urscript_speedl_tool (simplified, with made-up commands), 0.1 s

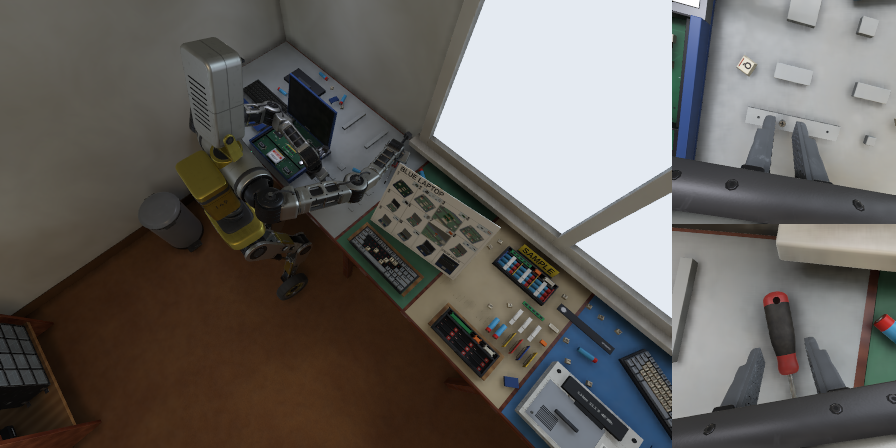R 254 1214 880, 21 88 42, 89 0 -45, 44. L -95 1220 778, 15 98 14, 67 0 -74, 20. Base. Camera 1268, -2 91 41, 100 2 0

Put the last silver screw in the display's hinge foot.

right: speedl(in_tool([-0.056, -0.010, 0.094, -0.04, -0.01, 0.09]), a=5)
right: rq_move(153)
left: speedl(in_tool([-0.013, 0.003, 0.067, 0.00, 0.00, 0.00]), a=5)
left: rq_move(209)
set_base([0.000, 0.000, 0.00])
